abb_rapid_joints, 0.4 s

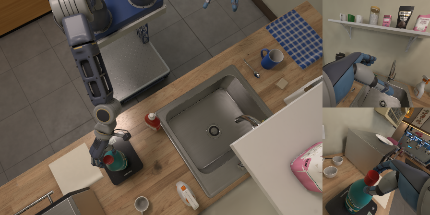R joints 19 41 3 84 110 -30 -58, 834 -402 272, 40 -2 -92, 21 -97 12, 48, tips 13 9 105, 20 69 106, 5 69 106, -9 34 53. L joints 21 -8 -9 138 123 41 -75, 625 218 476, 68 -60 -42, -71 -67 -21, 81, tips 13 10 103, 18 -89 104, 3 -89 105, -11 -90 102. Torso joints 707. Camera 960 -248 1109, -21 15 -97, 54 84 1
T_ROB_R: MoveAbsJ [19.3,41.4,3.3,84.0,110.4,-30.3,-58.1], vmax, fine, tool0;
T_ROB_R: g_MoveTo 47.8;
T_ROB_R: Set_thumb [12.9,8.9,104.7];
T_ROB_R: Set_index [20.0,69.3,105.5];
T_ROB_R: Set_middle [5.5,69.4,105.5];
T_ROB_R: Set_ring [-8.6,34.1,53.1];
T_ROB_L: MoveAbsJ [21.3,-8.3,-8.7,138.3,122.9,40.6,-75.3], vmax, fine, tool0;
T_ROB_L: g_MoveTo 80.6;
T_ROB_L: Set_thumb [12.6,10.3,103.3];
T_ROB_L: Set_index [17.8,-89.0,104.3];
T_ROB_L: Set_middle [3.4,-89.5,105.3];
T_ROB_L: Set_ring [-10.6,-90.1,102.1];
Set_torso [707.1];

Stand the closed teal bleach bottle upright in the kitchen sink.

T_ROB_R: MoveAbsJ [22.8,39.9,9.4,80.7,119.2,-39.8,-73.2], vmax, fine, tool0;
T_ROB_R: g_MoveTo 59.6;
T_ROB_R: Set_thumb [12.9,3.4,104.7];
T_ROB_R: Set_index [20.0,74.8,105.5];
T_ROB_R: Set_middle [5.5,74.9,105.5];
T_ROB_R: Set_ring [-8.6,34.1,54.7];
